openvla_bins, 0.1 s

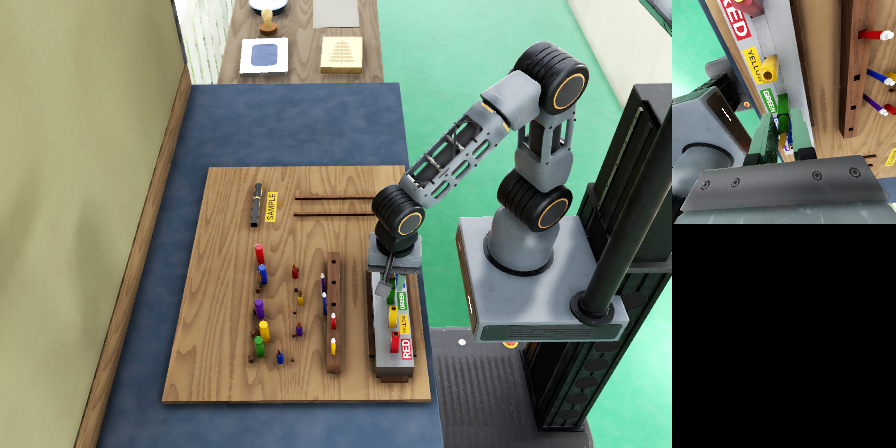R 108 107 1220, 1 69 73, -100 -5 6, 19. Base. Camera 1088, -1 -68 -73

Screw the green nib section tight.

128 128 128 127 96 94 53 128 128 128
